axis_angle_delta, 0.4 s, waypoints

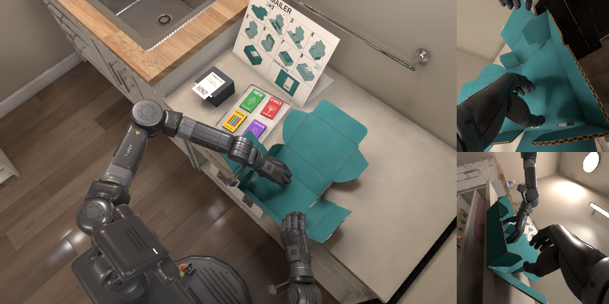R 458 -105 892, 74 36 -57, 9 79 61, 39, tips 15 20 125, 21 73 125, 4 73 125, -13 74 122, -27 75 109. L 543 79 800, 23 9 -97, -32 95 1, 65, tips 15 -7 125, 21 -86 126, 5 -87 125, -12 -87 122, -27 -88 109. Base. Camera 177 -246 1979, 24 39 -89, 75 -66 -9

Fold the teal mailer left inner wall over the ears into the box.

right position: 7.6 3.9 2.0; rotation: -0.74 0.66 0.16 25.8; gripper: 3.6; thumb: 0.0 0.2 0.0; index: 0.0 -0.1 0.1; middle: 0.0 0.0 0.0; ring: 0.0 0.0 0.0; little: 0.0 0.0 0.0
left position: -0.1 0.5 -1.0; rotation: 0.88 0.47 0.03 1.8; gripper: 6.3; thumb: 0.0 0.1 0.0; index: 0.1 0.3 0.0; middle: 0.0 0.0 0.0; ring: -0.1 0.0 0.0; little: 0.0 -0.1 0.0
base: 0.0 0.0 0.0
